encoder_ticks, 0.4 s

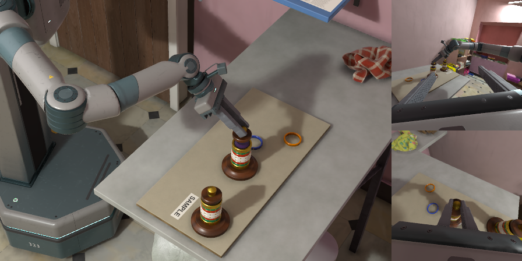R joints 89 45 -92 99 -129 64 64, 798 -269 179, 68 0 -74, 0 -100 0, 22. L joints 69 75 -76 127 -14 26 -67, 498 148 318, 21 -98 -7, -92 -22 32, 128. Torso joints 684. Camera 988 -1554 1510, -17 67 -72, 97 26 1
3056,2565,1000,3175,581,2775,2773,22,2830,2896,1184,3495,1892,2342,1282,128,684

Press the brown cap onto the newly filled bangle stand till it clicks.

3049,2560,1000,3168,576,2771,2774,12,2830,2896,1185,3495,1893,2343,1282,128,684
